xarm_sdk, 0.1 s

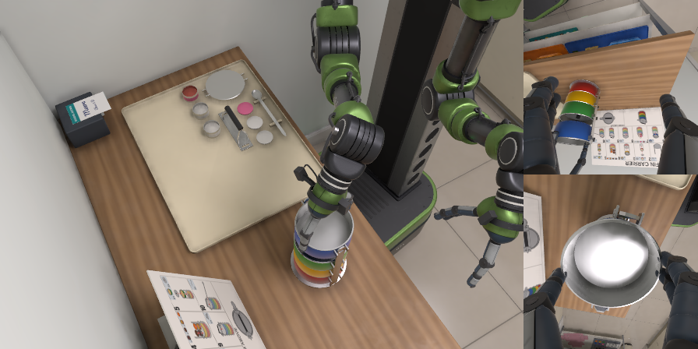R 524 268 213, 0 1 -100, -98 -17 -1, 119, tips 0 -68 146, 12 68 147, -12 67 147. L 343 477 203, 38 -19 -91, 45 89 0, 126, tips 0 75 145, 12 -74 147, -12 -74 147. Base. Camera 879 571 1139, -30 -44 -85, -79 62 -4
right.set_servo_cartesian([524.3, 268.3, 213.1, -179.7, 0.4, -80.0])
right.set_gripper_position(799)
right.move_thumb(0.0, -68.1, 146.3)
right.move_index(11.5, 67.7, 147.1)
right.move_middle(-11.5, 67.3, 146.8)
left.set_servo_cartesian([342.8, 477.0, 203.1, 180.0, 25.0, 153.0])
left.set_gripper_position(850)
left.move_thumb(0.0, 75.2, 145.4)
left.move_index(11.5, -74.1, 146.5)
left.move_middle(-11.5, -74.1, 146.5)
base.move(0.0, 0.0, 0.0)

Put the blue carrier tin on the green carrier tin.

right.set_servo_cartesian([524.0, 267.6, 192.2, -179.6, 0.5, -80.0])
right.set_gripper_position(702)
right.move_thumb(0.0, -55.0, 149.4)
right.move_index(11.5, 55.4, 149.9)
right.move_middle(-11.5, 54.2, 149.5)
left.set_servo_cartesian([342.8, 477.0, 203.1, 179.9, 25.0, 153.0])
base.move(-0.1, -0.1, 0.0)
